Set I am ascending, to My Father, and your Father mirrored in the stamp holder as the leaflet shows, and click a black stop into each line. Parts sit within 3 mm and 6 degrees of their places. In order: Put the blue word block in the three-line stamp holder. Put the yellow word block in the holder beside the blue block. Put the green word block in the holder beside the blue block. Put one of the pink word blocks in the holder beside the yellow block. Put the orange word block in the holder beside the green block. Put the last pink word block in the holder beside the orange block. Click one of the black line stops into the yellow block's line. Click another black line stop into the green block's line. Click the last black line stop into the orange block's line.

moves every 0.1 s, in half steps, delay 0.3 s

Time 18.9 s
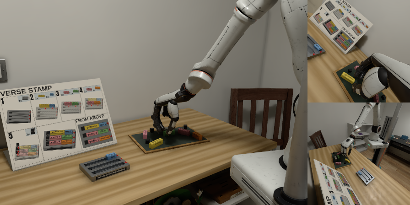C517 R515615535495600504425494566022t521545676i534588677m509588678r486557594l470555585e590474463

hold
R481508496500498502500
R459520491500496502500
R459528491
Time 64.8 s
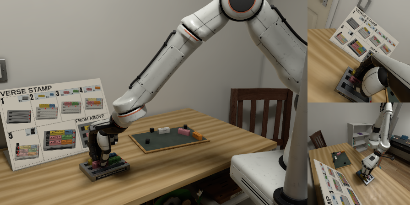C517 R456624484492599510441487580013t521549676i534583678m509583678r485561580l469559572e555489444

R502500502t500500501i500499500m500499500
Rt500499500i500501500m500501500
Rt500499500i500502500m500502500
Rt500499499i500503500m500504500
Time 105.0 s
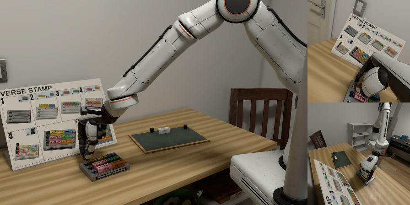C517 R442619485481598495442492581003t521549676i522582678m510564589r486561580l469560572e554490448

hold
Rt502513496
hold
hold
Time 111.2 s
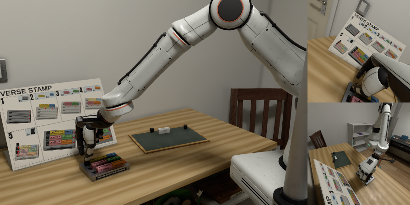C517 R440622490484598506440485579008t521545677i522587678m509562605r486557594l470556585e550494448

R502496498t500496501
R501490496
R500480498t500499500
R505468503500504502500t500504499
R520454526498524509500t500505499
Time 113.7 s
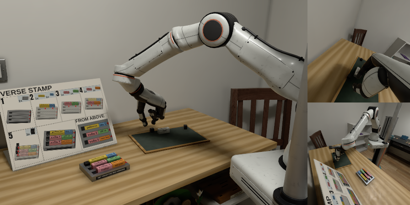C517 R499617560497598521590494544007t521546676i522587678m509562605r486557594l470556585e551509477

hold
hold
hold
hold
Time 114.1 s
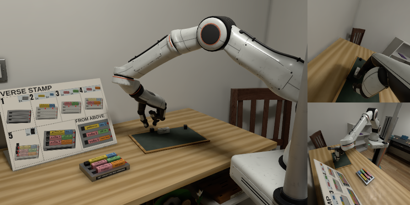C517 R499618561498598521591493542007t521546676i522587678m509562605r486557594l470556585e550511478

R502498498
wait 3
R506504525500498500500t500498500i500502500
R511510549500494500500
R511520551
R508524537
R504528518502500502500
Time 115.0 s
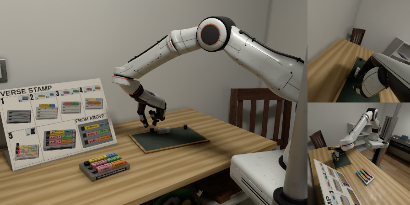C517 R500619564498598520590493543008t521545676i522587678m509562605r486557594l470556585e550514480

R503524505
R502516500
R502510500
R502504498
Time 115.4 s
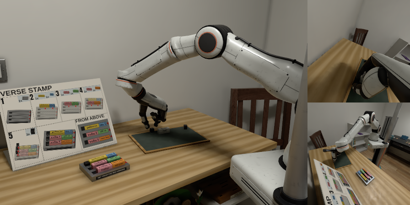C517 R501625571498598520589493544010t521544676i522588678m509562606r486557594l470556585e549518483

R503500497
hold
Rt500502500i499499500
Rt500504500i500497500
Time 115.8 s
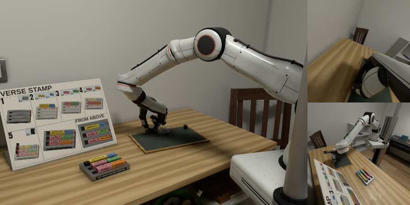C517 R501628571498598521589493544010t521544676i522588678m509562606r486557594l470556585e549520484

R502498500t500504500
Rt500504500i500497500
Rt501504499i501496499r500500499
Rt502517495i503484495m500499496r500500496l500500497
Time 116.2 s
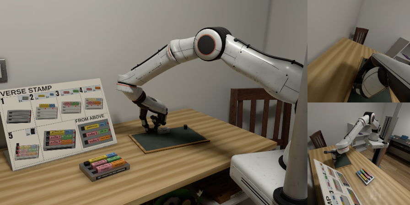C517 R501628571498598521589493544007t521546676i522587678m509562605r486557594l470556585e549520483

Rt503528489i505473489m500499495l501500496
Rr500500496l501501496
Rt503525491i504475490m500500495r500500496l501501496
Ri503476491r500500496
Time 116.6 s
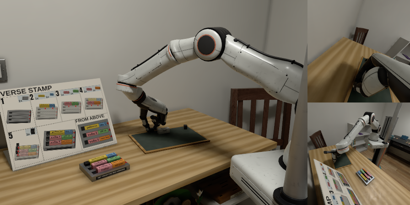C517 R501628571498598521589493544002t522550676i523584677m509562604r486557593l470556584e549520483

Rt503523492m500500496r500501496l500501497
R502496500t503522492i503478492m500500496r500501496l500501497
R502486500t503520493i504479493m500500496r499501496l500501497
R503472497i503480493m500500496r499501496l500501497
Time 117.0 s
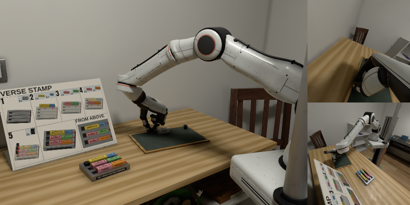C517 R501628571498598521589493544001t521551676i523584677m509562598r486557587l470557579e549520484

R503460497t502519494i502481493m500500496l500501497
R499452494500496500500t502517494i502482493m500501497r500502498
R487444476502484502500t503517495i503483494m500502498
R471442453505470503500t503516495i503484495m500502498r500502499l500501499
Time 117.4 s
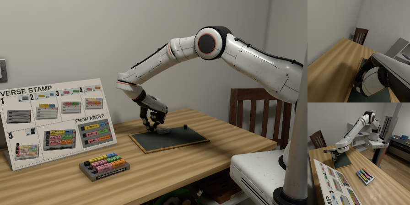C517 R501625571498598521589493544001t521551676i523584678m509562593r486558582l469558575e550518483

R453448426508458507500r499502499
R441460409508450507500
R436474397505448505500t502516495i502485495
R437484393505448505500t502515495i502486495
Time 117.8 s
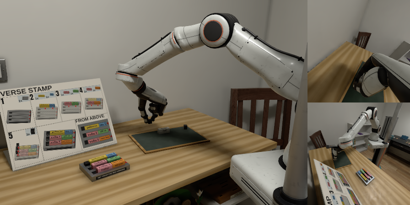C517 R497614566493597522583493555003t521550676i523583678m510564589r486560580l469559573e553507477

R439492391505448503500
R441494390504448501500t502514496i501487496
R441496390504446501500i501486495
R441496390504444499500t502515495i502486495
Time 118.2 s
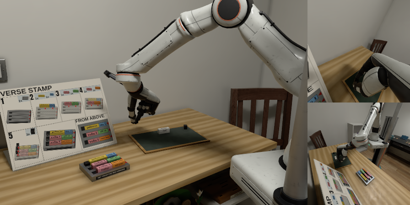C517 R482608545481596522556492582003t522550676i523584678m510564589r485561580l469560572e557492463

R445498391503444497500
R444500387501444496500
R447506389499444496500t502516495i502485495
R448512393499442494500t502517495i502484495
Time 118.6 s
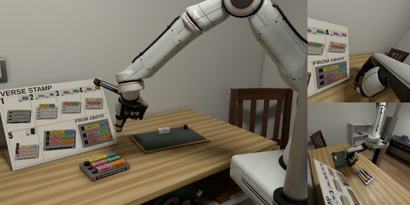C517 R468607521474595516519488597003t521550676i522583677m510564589r485561580l469560572e560486452

R454522404497446495500i503484494
R459528417497450495500
R470534439497460495500
R478534456497468495500
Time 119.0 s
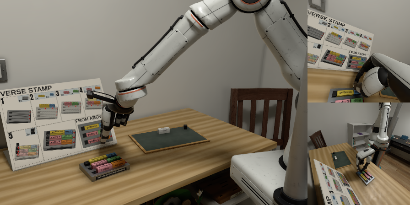C517 R455609496474596506476487596003t521550676i522584678m510564589r485561580l469560572e562484446

R487526476495478497500
R494518489498486498500t503518494i502483494
R497510497
hold
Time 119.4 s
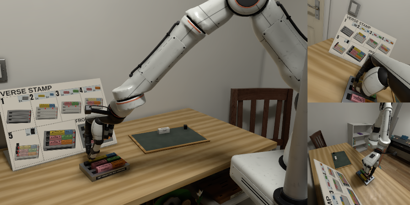C517 R448617481479598497447491584003t521550676i523583677m510564589r485561580l469560572e558486444

R500498502498500502500
R502498502
hold
hold
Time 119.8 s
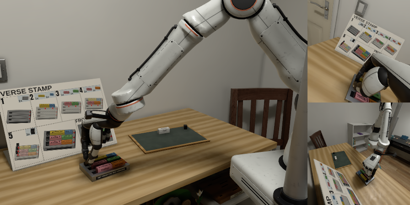C517 R447620479480598495441493581003t522550676i522583677m510564589r485561580l469560572e557487445

hold
hold
hold
R502498502
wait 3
R506508501500498498500
